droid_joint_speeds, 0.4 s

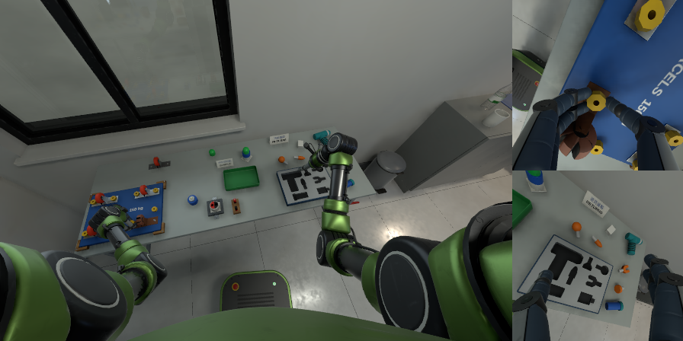R joints 14 13 100 26 -108 33, 620 -295 270, 62 -7 -78, 53 -70 48, 126, tips 0 -75 146, 12 74 147, -12 74 147. L joints 48 13 66 14 -40 158, 439 596 52, 0 0 -100, 83 56 0, 18, tips 0 18 145, 12 -17 147, -12 -17 147. Torso joints 796. Base. Camera 104 -3 988, 54 -4 -84, -6 -100 0

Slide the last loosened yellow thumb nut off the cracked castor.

[0.00, 0.00, 0.00, 0.00, 0.00, 0.00, 0.00, 0.000, 0.000, 0.000, 0.000, 0.000, 0.000, 0.000, 0.000, 0.000, 0.00, 0.00, 0.00, 0.03, -0.01, -0.05, 0.97, 0.000, 0.000, 0.000, 0.000, 0.000, 0.000, 0.000, 0.000, 0.000, 0.000, 0.000, 0.000, 0.000]
